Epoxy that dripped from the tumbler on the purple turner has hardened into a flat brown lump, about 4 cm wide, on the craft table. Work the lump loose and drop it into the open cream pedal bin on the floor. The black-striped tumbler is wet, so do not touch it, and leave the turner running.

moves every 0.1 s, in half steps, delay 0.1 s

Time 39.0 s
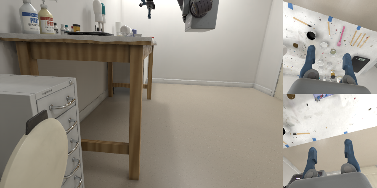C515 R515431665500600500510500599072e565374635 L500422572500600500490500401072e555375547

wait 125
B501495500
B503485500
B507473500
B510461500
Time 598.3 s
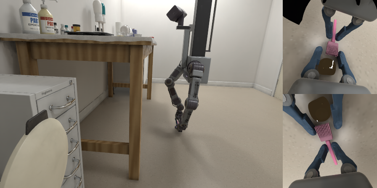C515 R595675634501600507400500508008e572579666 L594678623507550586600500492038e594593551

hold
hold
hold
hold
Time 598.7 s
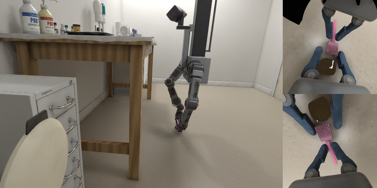C515 R595675634501600507400500508008e572579666 L594678623507550586600500492038e594593551

hold
hold
hold
hold
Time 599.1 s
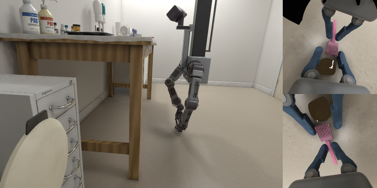C515 R595675634501600507400500508008e572579666 L594678623507550586600500492038e594593551

hold
hold
hold
hold
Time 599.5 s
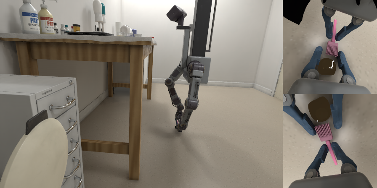C515 R595675634501600507400500508008e572579666 L594678623507550586600500492038e594593551

hold
hold
hold
hold
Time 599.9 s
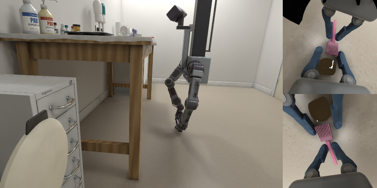C515 R595675634501600507400500508008e572579666 L594678623507550586600500492038e594593551

hold
hold
hold
hold
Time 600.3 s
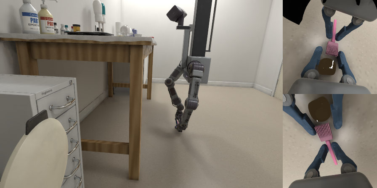C515 R595675634501600507400500508008e572579666 L594678623507550586600500492038e594593551

hold
hold
hold
hold
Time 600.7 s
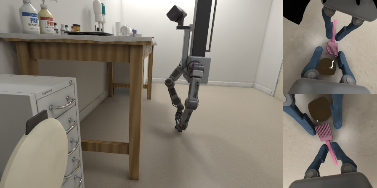C515 R595675634501600507400500508008e572579666 L594678623507550586600500492038e594593551

Re504508511
Re513520528
Re525528542
Re531532547
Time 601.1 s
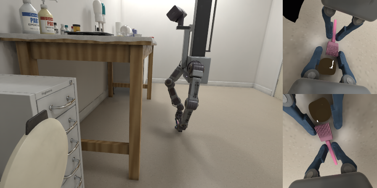C515 R595675634501600507400500508008e574581669 L593678622507550586600500492038e594593551

Re533528544 L501500503500500500520
R499502502502500501500
L501500498
R498504499504500500500 L499500493
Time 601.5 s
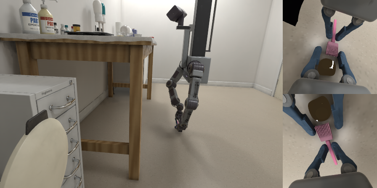C515 R595676634501600507400500508008e578585674 L594678623507550586600500492046e594593551

R497504497507500499500 L497500488
R498506495510500498500 L498502486
R496506494512500499500 L498504486
R498506495511500501500 L498506486
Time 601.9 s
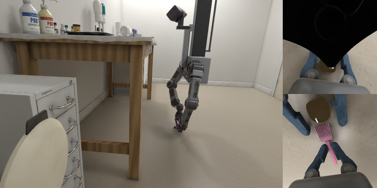C515 R595676634501599511400500508008e579585672 L593678621507550586600500492058e594592551

R500506496509500500500 L499506488
R501506498506500501500
R500506500504500500500
R500504500
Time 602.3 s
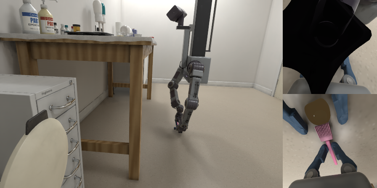C515 R595678633501599517400500508008e581586667 L593679619507550586600500492058e594592551

R500504500
R500504500
R500504500
R499504502
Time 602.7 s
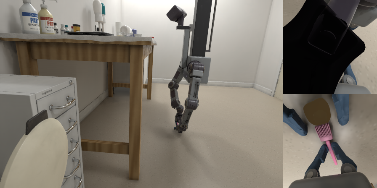C515 R595678633501599517400500508008e582586666 L593679619507550586600500492058e594592551

hold
R500502504
hold
hold
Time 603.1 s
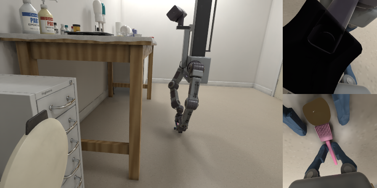C515 R595679633501599517400500508008e582586666 L593679619507550586600500492058e594592551

hold
hold
hold
hold
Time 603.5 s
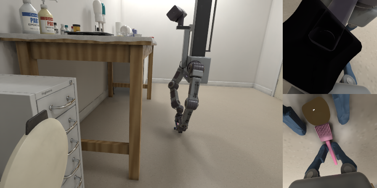C515 R595679633501599517400500508008e582586666 L593679619507550586600500492058e594592551

hold
hold
hold
hold
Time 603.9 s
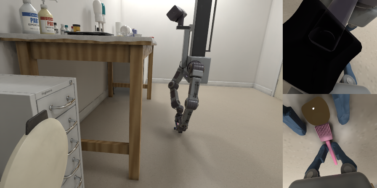C515 R595679633501599517400500508008e582586666 L593679619507550586600500492058e594592551

hold
hold
hold
hold
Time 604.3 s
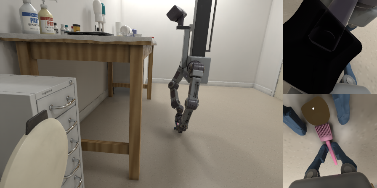C515 R595679633501599517400500508008e582586666 L593679619507550586600500492058e594592551

hold
hold
hold
hold
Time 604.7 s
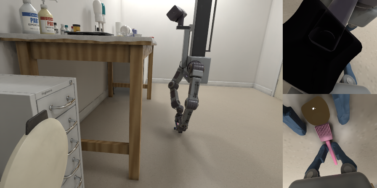C515 R595679633501599517400500508008e582586666 L593679619507550586600500492058e594592551

hold
hold
hold
hold
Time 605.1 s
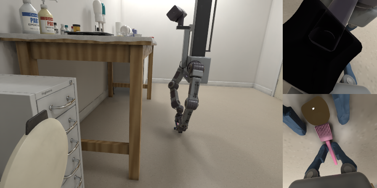C515 R595679633501599517400500508008e582586666 L593679619507550586600500492058e594592551

hold
hold
R500502500 L501500498
L499500497
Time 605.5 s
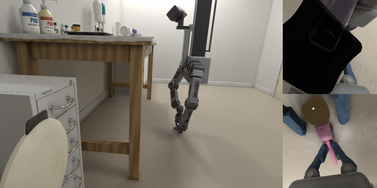C515 R595679633501599517400500508008e582586666 L593679619507550586600500492058e594592551

R500504500 L500500496
hold
L499500497
R500502500 L499500497
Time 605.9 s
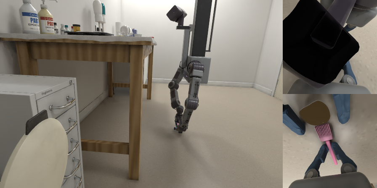C515 R595679633501599517400500508008e582586666 L593679619507550586600500492058e594592550

hold
hold
hold
hold
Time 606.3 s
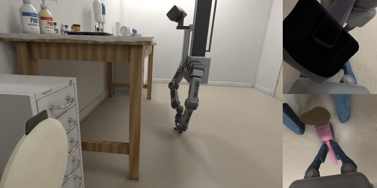C515 R594680633501599517400500508008e582586666 L593679618507550586600500492058e593592550

hold
hold
hold
hold
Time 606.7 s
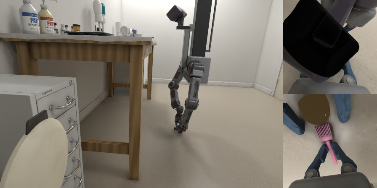C515 R595680633501599517400500508008e582586666 L593679618507550586600500492058e593592550

hold
hold
hold
hold
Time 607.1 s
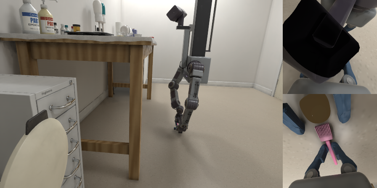C515 R595680633501599517400500508008e582586666 L593679618507550586600500492058e593592550

hold
hold
hold
hold
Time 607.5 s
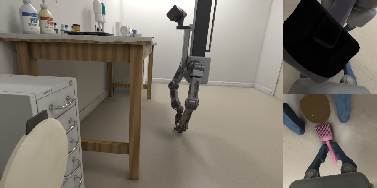C515 R595680633501599517400500508008e582586666 L593679618507550586600500492058e593592550

hold
hold
hold
hold
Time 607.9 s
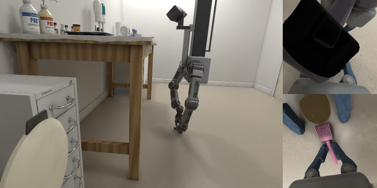C515 R595680633501599517400500508008e582586666 L593679618507550586600500492058e593592550

hold
hold
hold
hold
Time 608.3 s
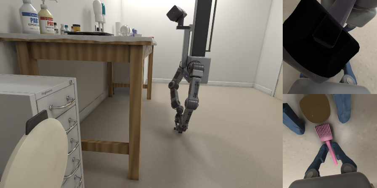C515 R595680633501599517400500508008e582586666 L593679618507550586600500492058e593592550

hold
hold
hold
hold
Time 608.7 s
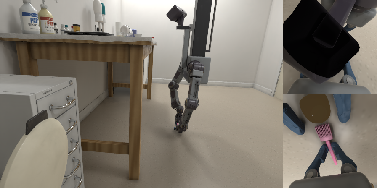C515 R595680633501599517400500508008e582586666 L593679618507550586600500492058e593592550

hold
hold
hold
hold
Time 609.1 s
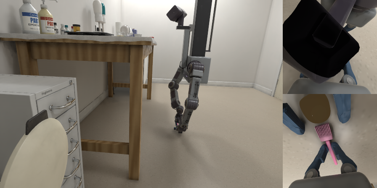C515 R595680633501599517400500508008e582586666 L593679618507550586600500492058e593592550

hold
hold
hold
hold
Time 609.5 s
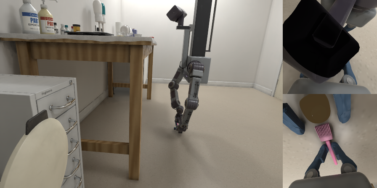C515 R595680633501599517400500508008e582586666 L593679618507550586600500492058e593592550

hold
hold
hold
hold
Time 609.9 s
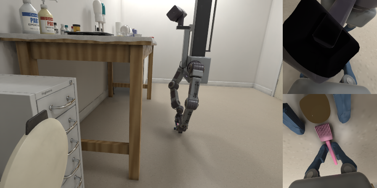C515 R595680633501599517400500508008e582586666 L593679618507550586600500492058e593592550

hold
hold
hold
hold
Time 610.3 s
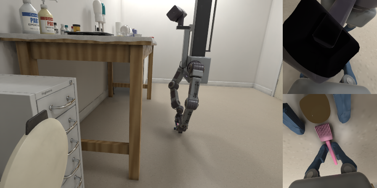C515 R595680633501599517400500508008e582586666 L593679618507550586600500492058e593592550

hold
hold
hold
hold
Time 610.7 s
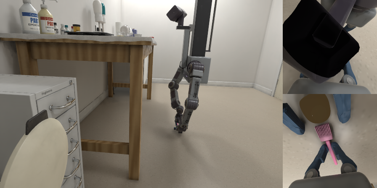C515 R595680633501599517400500508008e582586666 L593679618507550586600500492058e593592550

hold
hold
hold
hold
